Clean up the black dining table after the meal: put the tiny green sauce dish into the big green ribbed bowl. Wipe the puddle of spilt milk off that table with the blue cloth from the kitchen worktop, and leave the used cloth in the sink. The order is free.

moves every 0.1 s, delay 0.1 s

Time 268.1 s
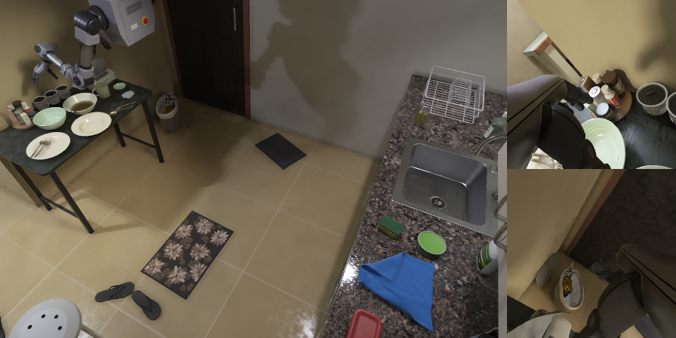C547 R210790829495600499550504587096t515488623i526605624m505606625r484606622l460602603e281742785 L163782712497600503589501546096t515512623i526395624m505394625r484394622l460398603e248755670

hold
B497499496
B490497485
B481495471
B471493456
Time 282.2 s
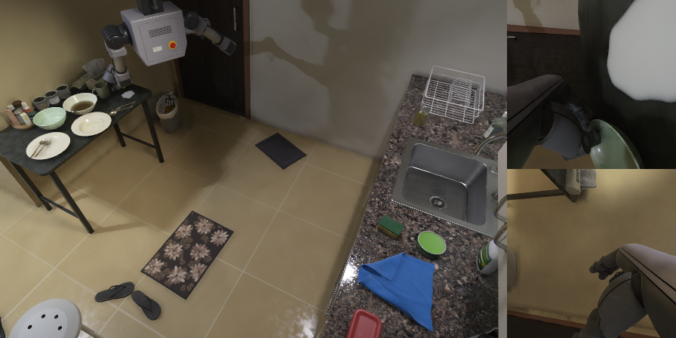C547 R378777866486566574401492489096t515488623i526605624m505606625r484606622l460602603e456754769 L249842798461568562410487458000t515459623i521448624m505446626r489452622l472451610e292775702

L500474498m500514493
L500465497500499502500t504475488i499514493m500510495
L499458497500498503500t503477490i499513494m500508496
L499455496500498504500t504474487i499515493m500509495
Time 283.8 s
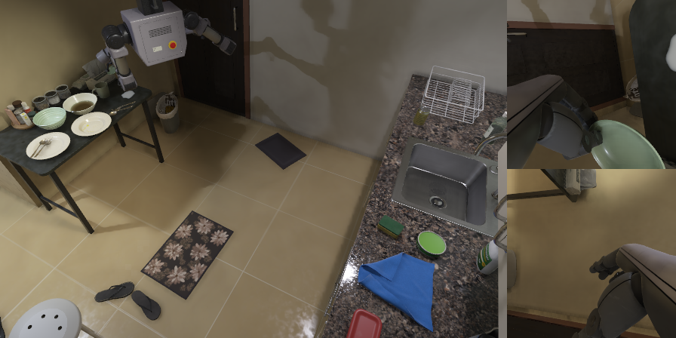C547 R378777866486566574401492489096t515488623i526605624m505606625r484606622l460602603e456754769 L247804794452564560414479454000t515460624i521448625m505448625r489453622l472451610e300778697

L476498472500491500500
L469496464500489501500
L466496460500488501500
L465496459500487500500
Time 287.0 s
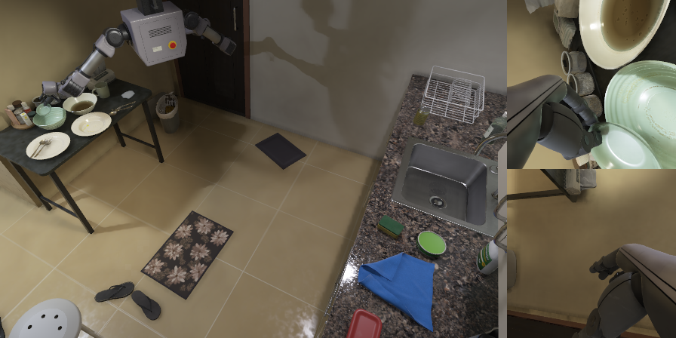C547 R378777865486565574401492489096t515488623i526605624m505606625r484606622l460602603e456754769 L158815689429569483501477403000t515460624i521448624m505448625r489453622l472451610e254746633

L498538502501500498500
L498539503501500498500t503474487i499515493m500509496
L499534503500500498500t504471485i499517492
L499526502500500498500t504469484i499518491m500510495
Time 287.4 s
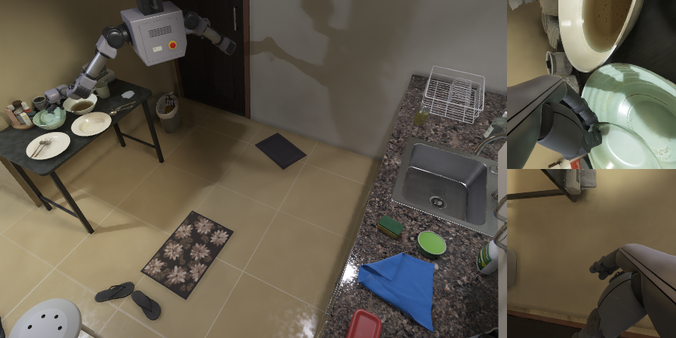C547 R378777866486565574401492489096t515488623i526605624m505606625r484606622l460602603e456754769 L157831690432571484500479402000t515459623i521448625m505448625r489453622l472451610e256756645

L499518501t504470484
L499514499
L500513499t503475488i499516492m500509495
L500513500t502480491i499513494m500508496
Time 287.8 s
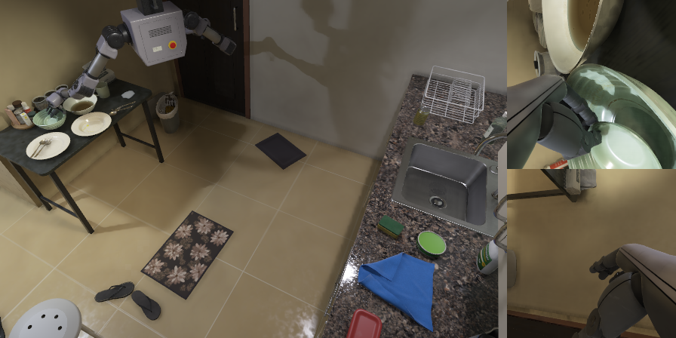C547 R378777865486565574401492489096t515488623i526605624m505606625r484606622l460602603e456754769 L157838690432572484500479402000t515459623i521448625m505448625r489453622l472451610e255758652

L500510500
L500505500t503479491
hold
hold
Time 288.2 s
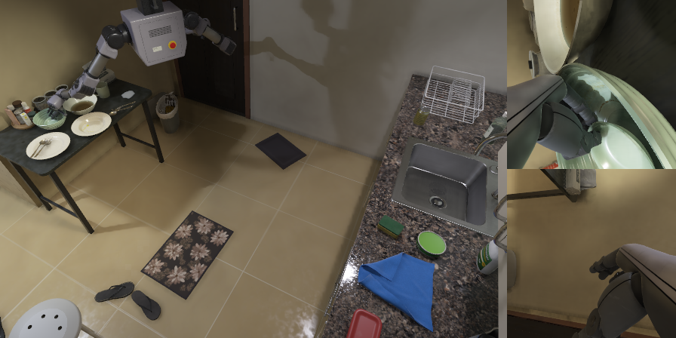C547 R378777865486566574401492489096t515488623i526605624m505606625r484606622l460602603e456754769 L156841690432572484500479402000t514459623i521448624m505447626r489453622l472451610e255759655

L501501501
Lt502487495i499508497m500506498
Lt500498500i500501500m500501500
Lt500501500i500499500m500500499r500499500
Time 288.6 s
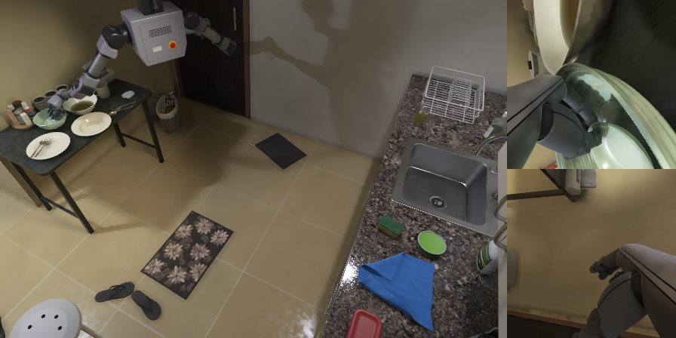C547 R378777865486566574401492489096t515488623i526605624m505606625r484606622l460602603e456754769 L157841690432572484500479402000t514460624i521448625m505446626r489453622l472451610e255759655

Lm500499499l500499500
Lt500500499i500499499r500498500l500498500
Lt500500499m500499500r500498500
Lt500504500i500496500m500496500r500496500l499495500
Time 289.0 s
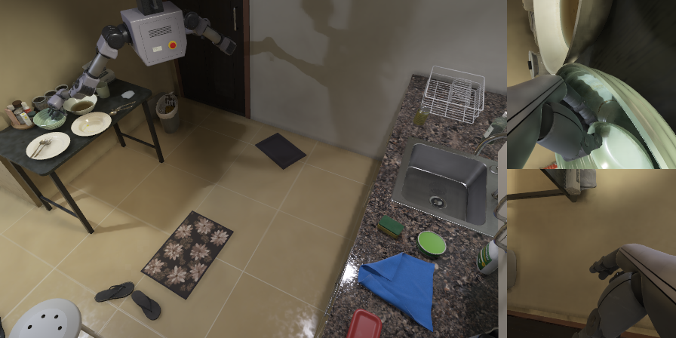C547 R378777865486566574401492489096t515488623i526605624m505606625r484606622l460602603e456754769 L157841690432572484500479402002t514462623i521446624m505444626r489451622l471450610e255759655

Lt500509501i501491501m500491500r499493500l498492500
Lt501509501i501488501r499488500l498490500
Lt501505500i501489500r499492499l498489500
Li500496500r499492500
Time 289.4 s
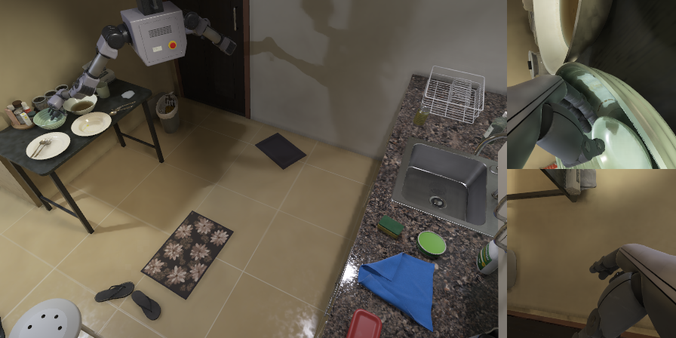C547 R378777865486566574401492489096t515488623i526605624m505606625r484606622l460602603e456754769 L157841690432572484500479402021t515471624i522433625m505436626r488440621l469439610e255759655

Li500501500m500499499
L500497500i500503500
L500489500i500503500
L500481501
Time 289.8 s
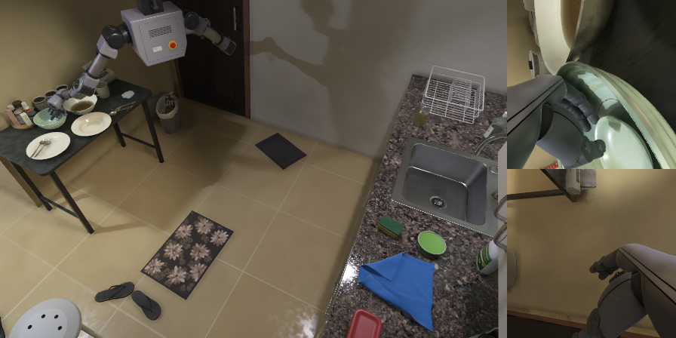C547 R378777866486566574401492489096t515488623i526605624m505606625r484606622l460602603e456754769 L157840690432572484500479402021t515471624i522434625m505436625r488436622l468435609e255759654

L500475501
L501470502
L503467503500500501500
L505464505500500502500
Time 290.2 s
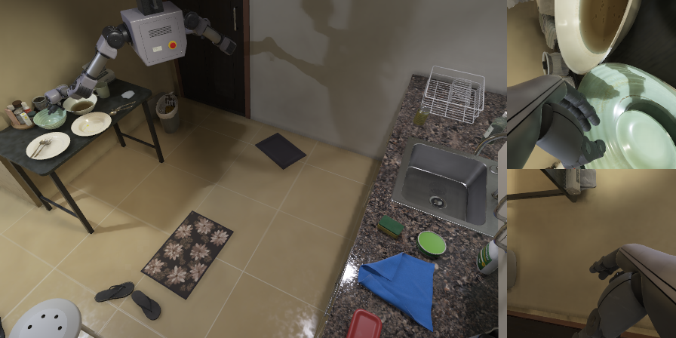C547 R378777866486566574401492489096t515488623i526605624m505606625r484606622l460602603e456754769 L157827691432571484500478402020t515471624i522436625m505435625r488435622l468435609e256754642

L508462507499500503500
L513463511500501503500
L520467516501503503500
L526471520501505502500
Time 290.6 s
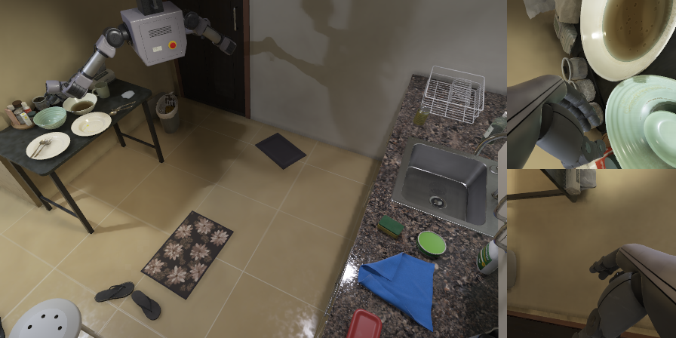C547 R378777865486566574401492489096t515488623i526605624m505606625r484606622l460602603e456754769 L163810696428568485499478402020t515471624i522436625m505435625r488435622l468435609e255745630

L532475524502508501500
L536478527503510501500
L539480529503510501500
L540482530503510501500
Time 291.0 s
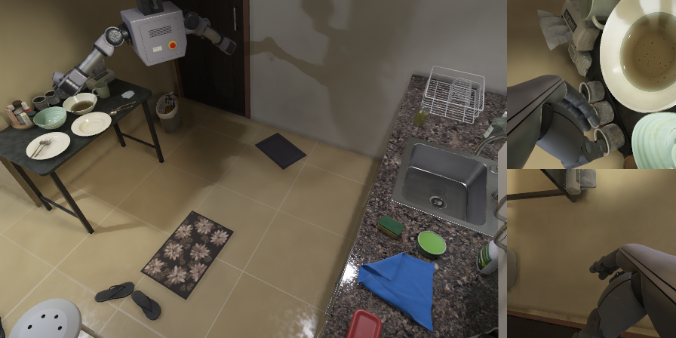C547 R378777865486566574401492489096t515488623i526605624m505606625r484606622l460602603e456754769 L179800708426567497487481403020t515471624i522436625m505435625r488435622l468435609e254737623

L540482530504510501500
L539482530503510501500
L538482529503510500500
L540482530503510500500
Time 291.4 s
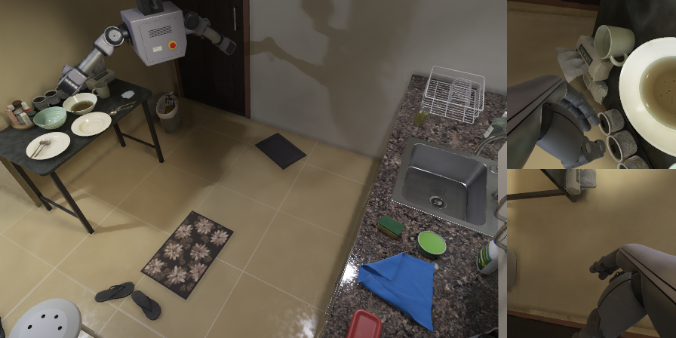C547 R378777865486566574401492489096t515488623i526605624m505606625r484606622l460602603e456754769 L194793720425566509475485404020t515471624i522436625m505435625r488435622l468435609e255736622

L540483530503511501500
L538484530503512500500t500504500i500496500m500496500r500496500l499496500
L537484528502514499500t500508500i501492500m500493500r499492500l498492500
L535484527502517498500t500510500i501490500m500490500r499490500l498490500
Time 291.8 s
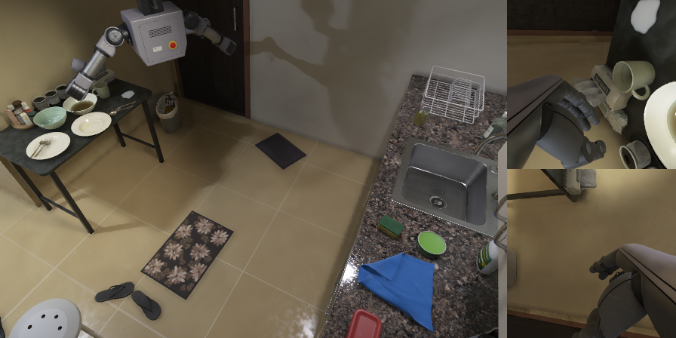C547 R378777866486565574401492489096t515488623i526605624m505606625r484606622l460602603e456754769 L213785735428565527456489411028t515475624i522432625m505432625r487431622l467431610e261747625

L534485527502519498500t500511500i501489500m500489500r499489500l498490500
L534486527502519497500t500511500i501489500m500489500r499490500l498492500
L535487527502519497500t500510500i501491500m500491500r499491500l499494500
L534486527501519497500l499495500
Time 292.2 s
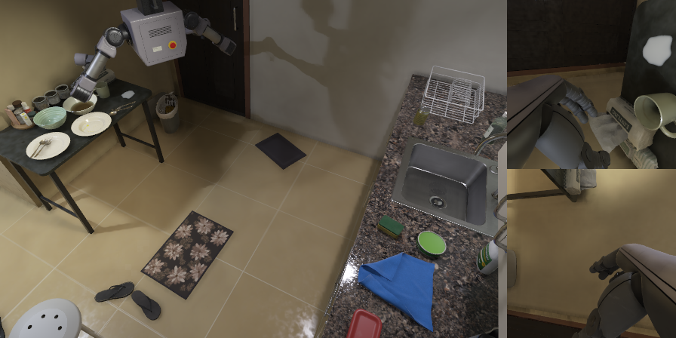C547 R378777865486565574401492489096t515488623i526605624m505606625r484606622l460602603e456754769 L227779746439565545436492424052t515487624i524419625m505419625r486419622l465420610e262751629

L534486527501519497500l499496500
L534486528502519497500
L534487528502519497500
L533487527501518497500
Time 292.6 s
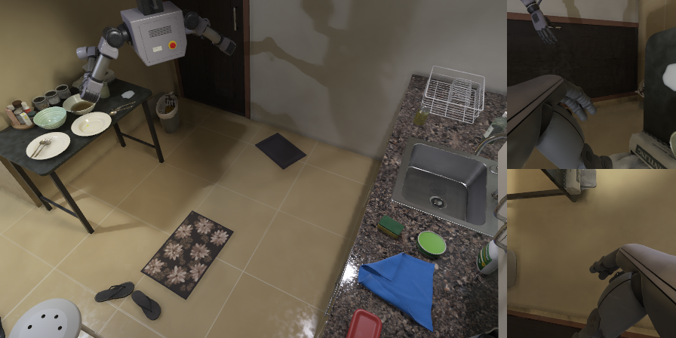C547 R378777865486565574401492489096t515488623i526605624m505606625r484606622l460602603e456754769 L243773758456565562417496445060t515491624i524416625m505416625r486415622l464415610e265762642

L531488526501517497500
L528489523501515497500
L520492517500511498500
L512496510500507499500
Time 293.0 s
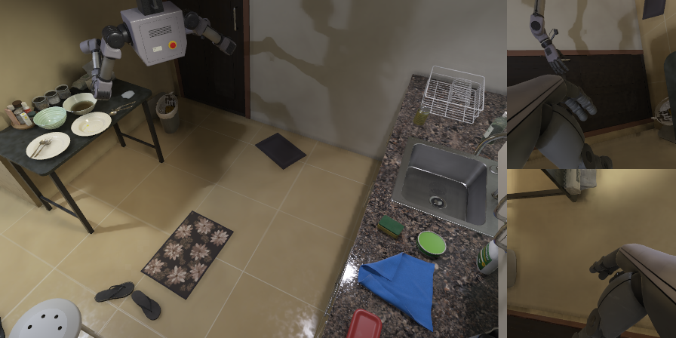C547 R378777866486565574401492489096t515488623i526605624m505606625r484606622l460602603e456754769 L257768770475565571405499468060t515491624i524416625m505416625r486415622l464415610e273773665

L505498505500503499500
L501500501
hold
hold
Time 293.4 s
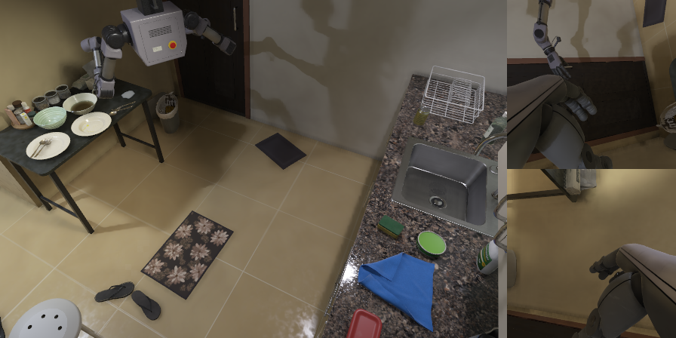C547 R378777865486565574401492489096t515488623i526605624m505606625r484606622l460602603e456754769 L258767771478566572405500470060t515491624i524416625m505416625r486415622l464415610e274773668

hold
hold
B500499499
B498496496
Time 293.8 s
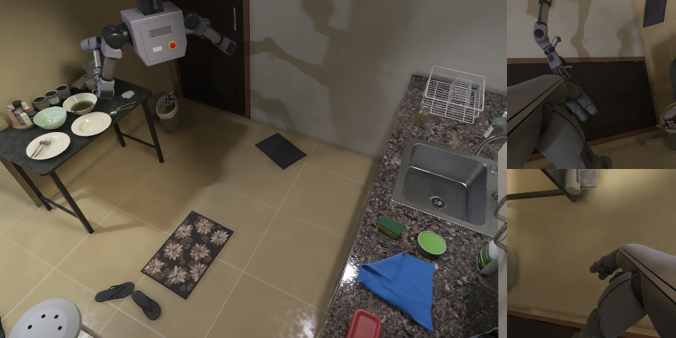C547 R378777866486566574401492489096t515488623i526605624m505606625r484606622l460602603e456754769 L258767771478566572405500470060t515491624i524416625m505416625r486415622l464415610e274773668

B495493492
B493489488
B491485484
B489482480
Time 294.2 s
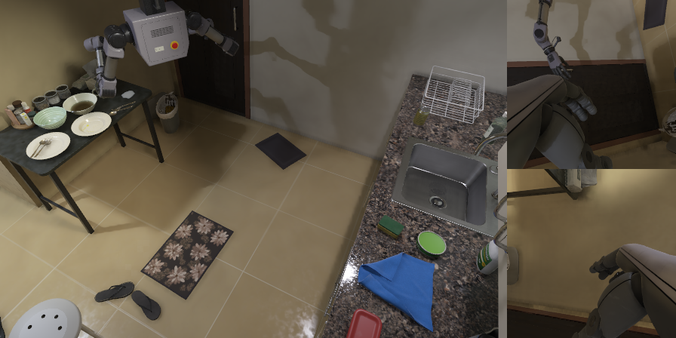C547 R389777865489566575401492492096t515488623i526605624m505606625r484606622l460602603e464754766 L266767775480566573404500473060t515491624i524416625m505416625r486415622l464415610e278773671

B487479477
B485476474
B483473470
B481470466
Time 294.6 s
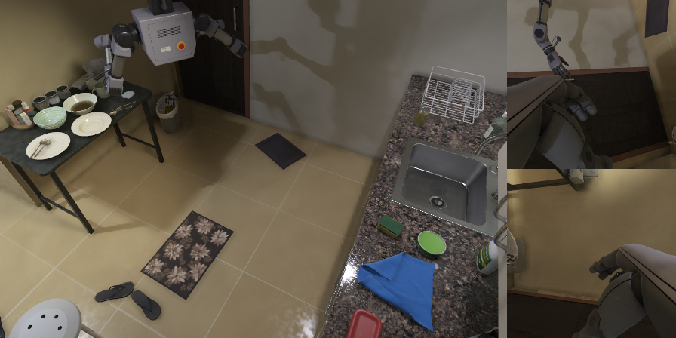C547 R415777862495565575400492500096t515488623i526605624m505606625r484606622l460602603e482754758 L285767782486566574402500481060t515491624i524416625m505416625r486415622l464415610e289773678

B479467463
B477465461
B475462458
L501500499 B473460455
